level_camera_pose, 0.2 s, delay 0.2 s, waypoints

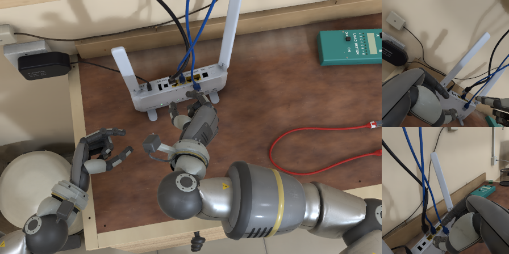R -16 770 284, -43 59 68, 81 -7 58, 12, tips 13 22 104, 13 57 106, 6 37 62, -8 34 55, -18 33 50. L -122 793 214, 90 14 41, 41 0 -91, 11, tips 13 -23 104, 12 -56 105, 5 -36 62, -8 -33 56, -18 -33 49. Camera 916, 0 96 29, 100 0 0
R496693321457559568581493558012t500500500i500500500m500500500r500500500l500500500 L470698303590514541541500409011t500500500i500500500m500500500r500500500l500500500

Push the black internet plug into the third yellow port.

R493694326466544583592499539012t499500500 Lt500499500r500500499l501500499
